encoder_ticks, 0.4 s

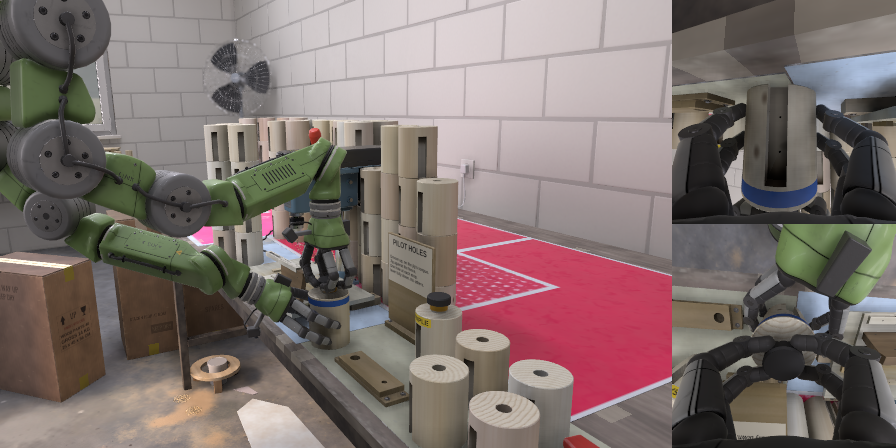R joints 3 -6 56 53 47 -130 -35, 521 -220 111, 0 0 -100, 19 98 0, 14, tips 18 -16 128, 18 14 128, -18 19 129, -18 -20 129. L joints -48 -5 37 44 -33 -23 -40, 518 -214 40, 71 -48 -51, 56 83 0, 71, tips 19 40 146, 18 -47 147, -18 -48 147, -18 41 146. Torso joints 716. Base. Camera -152 -965 466, 67 71 -22, 72 -69 -2
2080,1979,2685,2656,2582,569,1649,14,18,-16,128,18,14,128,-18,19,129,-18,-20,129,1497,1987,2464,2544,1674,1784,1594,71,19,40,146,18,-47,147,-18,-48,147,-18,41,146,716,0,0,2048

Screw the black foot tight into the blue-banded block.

2080,1949,2782,2558,2547,623,2224,0,18,-5,122,18,-7,114,-18,-6,113,-18,6,113,1496,1985,2457,2553,1659,1787,1607,56,19,2,134,17,11,127,-19,9,128,-19,-12,124,716,0,0,2048
